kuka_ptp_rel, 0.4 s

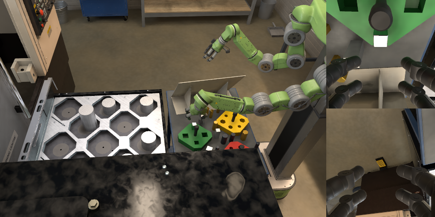R joints 28 -22 71 80 142 123 42, 510 -402 215, 48 -17 -86, 35 94 0, 41, tips 18 -28 146, 18 29 146, -18 28 146, -18 -28 146. L joints -3 41 22 42 69 -129 -126, 663 72 143, 0 -38 -93, 100 0 0, 51, tips 19 34 147, 18 -33 147, -18 -33 146, -18 33 147. Torso joints 769. Base. Camera 955 1074 1302, -7 -68 -73, -100 8 2

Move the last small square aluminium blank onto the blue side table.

R: PTP_REL {A1 -0.02, A2 0.12, A3 -0.05, A4 -0.11, A5 0.00, A6 -0.03, A7 0.03}
R: GRIP(40.8)
L: PTP_REL {A1 -0.08, A2 0.59, A3 -1.76, A4 -0.18, A5 -1.42, A6 2.06, A7 -1.75}
L: GRIP(43.9)
L: SET_thumb({thumb_x 0.0, thumb_y -4.3, thumb_z 0.1})
L: SET_index({index_x 0.0, index_y 5.8, index_z -0.9})
L: SET_middle({middle_x 0.0, middle_y 4.1, middle_z 0.1})
L: SET_ring({ring_x 0.0, ring_y -4.1, ring_z 0.1})
